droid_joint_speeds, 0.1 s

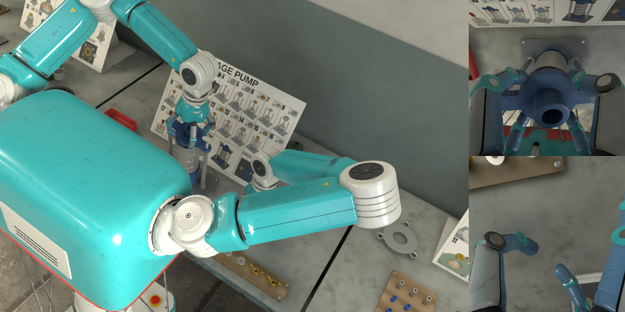R joints 117 79 -125 140 91 -56 39, 310 -282 61, 0 1 -100, 81 59 0, 30, tips 0 -22 111, 96 0 108, 0 21 111, -96 0 109. L joints 126 24 -88 98 -58 78 48, 328 -39 193, 1 9 -100, 71 -71 -5, 65, tips 0 40 123, 38 0 122, 0 -38 123, -41 0 124. Torso joints 365. Base. Camera -333 -505 1004, 61 30 -74, 56 -82 13

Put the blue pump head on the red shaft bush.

[0.00, 0.00, 0.00, 0.00, 0.00, 0.00, 0.00, 0.76, 0.000, 0.000, 0.000, 0.000, 0.000, 0.000, 0.000, 0.000, 0.000, 0.000, 0.000, 0.000, 0.00, 0.00, 0.00, 0.00, 0.00, 0.00, 0.00, 0.60, 0.000, 0.000, 0.000, 0.000, 0.000, 0.000, -0.010, -0.003, 0.009, 0.000, 0.000, 0.000, 0.000, 0.000, 0.000, 0.00]
